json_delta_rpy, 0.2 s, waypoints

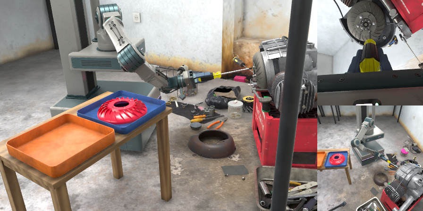R 556 1 372, 97 14 19, 6 64 -77, 31. Base. Camera 746 -1589 952, -25 87 -42, 97 25 -6

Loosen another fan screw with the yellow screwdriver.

{"arm": {"position": {"x": 4.8, "y": 2.7, "z": 2.3}, "rotation": {"roll": -0.2, "pitch": 0.0, "yaw": -0.7}, "grip": 0.19}}
